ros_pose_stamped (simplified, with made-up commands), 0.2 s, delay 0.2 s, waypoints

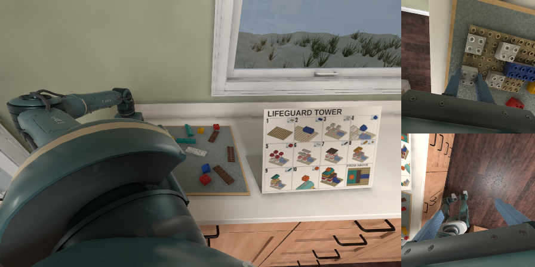R 384 -272 465, 0 0 -100, 0 -100 0, 110. L 115 741 46, 0 1 -100, 83 -56 0, 31. Base. Head 57 37. Camera 76 73 498, 43 67 -60, 84 -54 0
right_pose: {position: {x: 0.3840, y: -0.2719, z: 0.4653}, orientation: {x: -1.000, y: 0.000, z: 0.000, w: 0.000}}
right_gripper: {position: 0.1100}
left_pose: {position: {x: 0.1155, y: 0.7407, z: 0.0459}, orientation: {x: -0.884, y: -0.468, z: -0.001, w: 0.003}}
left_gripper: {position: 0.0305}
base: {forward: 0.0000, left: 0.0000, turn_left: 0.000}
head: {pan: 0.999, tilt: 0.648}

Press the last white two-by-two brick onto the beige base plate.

right_pose: {position: {x: 0.3841, y: -0.2718, z: 0.4657}, orientation: {x: -1.000, y: 0.000, z: 0.000, w: 0.000}}
left_pose: {position: {x: 0.1127, y: 0.7401, z: 0.0379}, orientation: {x: -0.882, y: -0.471, z: -0.001, w: 0.003}}
left_gripper: {position: 0.0000}
base: {forward: -0.0001, left: 0.0000, turn_left: 0.000}
